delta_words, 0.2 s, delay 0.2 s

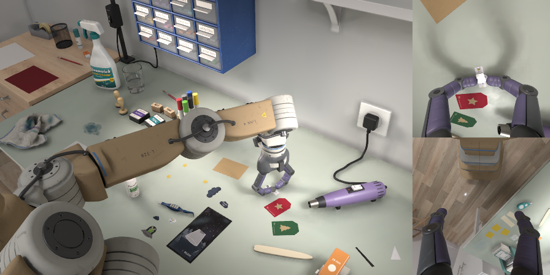R -109 567 209, 0 100 0, 15 0 99, 126, tips 0 -74 146, 0 74 147. L 107 833 790, 0 100 0, 88 0 48, 14, tips 0 17 129, 0 -14 129. Camera 831, -6 62 78, 100 9 0

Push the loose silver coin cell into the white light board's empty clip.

R right 0 tipaway 0 L left 1 near 1 close 14t500498499i500503499
